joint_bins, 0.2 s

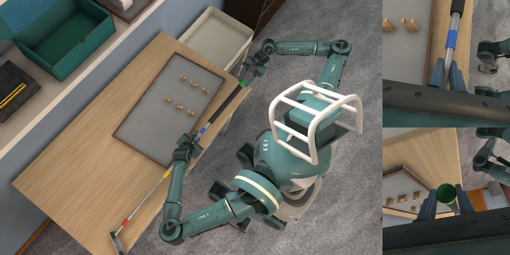R joints 77 83 -89 114 -64 61 110, 380 -279 94, 5 57 -82, -100 1 -6, 35. L joints 60 60 -81 121 -91 42 -43, 386 96 57, 12 -69 -72, -99 0 -17, 13. Torso joints 296. Base. Camera 149 535 1420, 20 -32 -93, -78 -62 5

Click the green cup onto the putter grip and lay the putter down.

128 127 128 129 127 127 130 1 128 126 128 128 126 128 130 0 128 128 128 128
